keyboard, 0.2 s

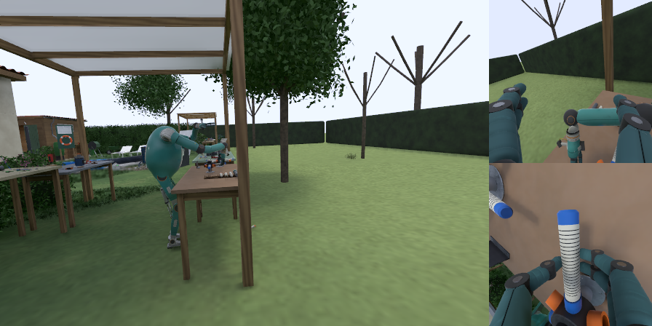R -287 333 2595, -29 88 37, 51 47 -71, 20, tips 0 -18 144, 12 18 146, -12 18 146. L -383 -91 2601, 75 7 -66, -66 25 -71, 126, tips 0 75 145, 12 -74 147, -12 -74 147. Base. Camera 1172, -1 13 99, 100 4 0

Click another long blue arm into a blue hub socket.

R> d1 r1 w1 x15
